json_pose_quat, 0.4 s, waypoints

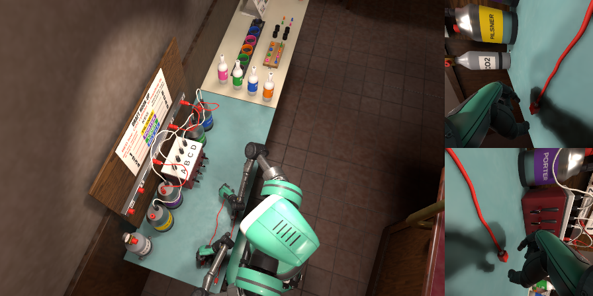R 337 -287 51, 1 -70 -71, 100 1 0, 29, tips 15 16 124, 15 77 125, 6 43 74, -10 40 67, -21 39 60. L 339 163 51, 3 70 -71, -100 5 0, 28, tips 15 -17 124, 15 -77 125, 6 -44 75, -10 -40 66, -22 -39 59. Base. Camera 109 279 1857, 17 -41 -89, -95 -32 -4
{"right": {"position": [0.337, -0.287, 0.051], "rotation": [0.271, 0.653, 0.655, -0.266], "gripper": 0.029, "thumb": [0.015, 0.016, 0.124], "index": [0.015, 0.077, 0.125], "middle": [0.006, 0.043, 0.074], "ring": [-0.010, 0.040, 0.067], "little": [-0.021, 0.039, 0.060]}, "left": {"position": [0.339, 0.163, 0.051], "rotation": [0.276, -0.638, 0.669, 0.262], "gripper": 0.028, "thumb": [0.015, -0.017, 0.124], "index": [0.015, -0.077, 0.125], "middle": [0.006, -0.044, 0.075], "ring": [-0.010, -0.040, 0.066], "little": [-0.022, -0.039, 0.059]}, "base": [0.000, 0.000, 0.000]}

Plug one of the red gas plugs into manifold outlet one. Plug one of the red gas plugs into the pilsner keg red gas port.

{"right": {"position": [0.339, -0.291, 0.017], "rotation": [0.271, 0.658, 0.649, -0.270], "gripper": 0.018, "thumb": [0.015, 0.024, 0.124], "index": [0.015, 0.067, 0.125], "middle": [0.006, 0.043, 0.075], "ring": [-0.010, 0.040, 0.066]}, "left": {"position": [0.342, 0.163, 0.019], "rotation": [0.269, -0.654, 0.654, 0.270], "gripper": 0.019, "thumb": [0.015, -0.024, 0.124], "index": [0.015, -0.070, 0.125], "middle": [0.006, -0.043, 0.075], "little": [-0.021, -0.040, 0.059]}}
